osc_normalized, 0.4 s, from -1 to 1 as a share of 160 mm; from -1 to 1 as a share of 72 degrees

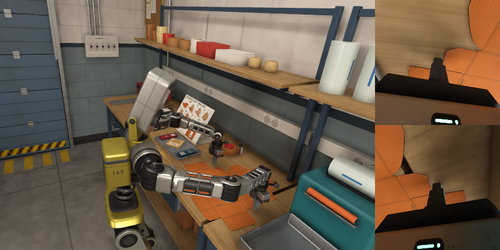R 581 -233 28, 0 0 -100, 4 -100 0, 0. L 564 194 27, 0 0 -100, 4 -100 0, 0. Base. Camera -143 -991 890, 35 84 -41, 93 -36 7

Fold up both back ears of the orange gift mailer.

[0.001, 0.002, -0.098, 0.000, 0.000, 0.000, 1.00, -0.002, 0.003, -0.089, 0.000, 0.000, 0.000, 1.00, 0.000, 0.000, 0.000]
